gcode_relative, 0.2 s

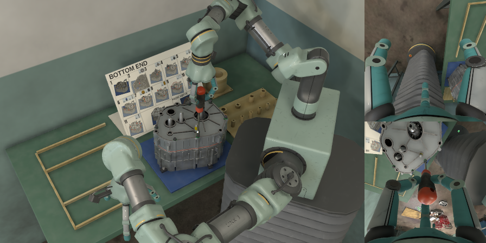R 360 -78 377, 0 0 -100, -79 61 0, 25, tips 0 -19 146, 19 10 146, -19 11 146. L 409 369 312, 0 0 -100, 98 -19 0, 142, tips 0 82 146, 71 -41 147, -71 -41 147. Base. Camera 53 927 1295, 24 -67 -70, -94 -35 0

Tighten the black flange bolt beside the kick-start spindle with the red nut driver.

T1 G91 G1 X-0.6 Y0.2 Z-0.7 A-0.1 B-0.1 C-24.2 S10.6
